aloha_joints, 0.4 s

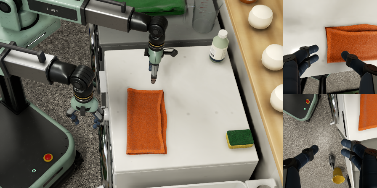R joints -16 99 136 0 -99 -18, 578 -17 1043, 0 0 -100, 82 57 0, 48, tips 0 -33 145, 12 32 146, -12 32 146. L joints 21 92 144 5 -90 105, 590 356 968, 6 -7 -100, 59 -80 9, 48, tips 0 33 145, 12 -32 147, -12 -32 147. Torso joints 686. Camera 1236 -638 2414, -34 49 -80, 78 62 5
[0.370, 1.599, 0.144, 0.089, -1.574, 1.837, 0.38, 0.000, 0.033, 0.145, 0.012, -0.032, 0.147, -0.012, -0.032, 0.147, -0.282, 1.736, 0.136, -0.001, -1.732, -0.323, 0.38, 0.000, -0.033, 0.145, 0.012, 0.032, 0.146, -0.012, 0.032, 0.146, 0.686]

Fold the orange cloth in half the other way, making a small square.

[0.344, 1.514, 0.130, 0.088, -1.484, 1.886, 0.39, 0.000, 0.034, 0.146, 0.012, -0.032, 0.147, -0.012, -0.032, 0.147, -0.282, 1.736, 0.136, -0.001, -1.732, -0.323, 0.39, 0.000, -0.033, 0.145, 0.012, 0.033, 0.146, -0.012, 0.032, 0.146, 0.686]
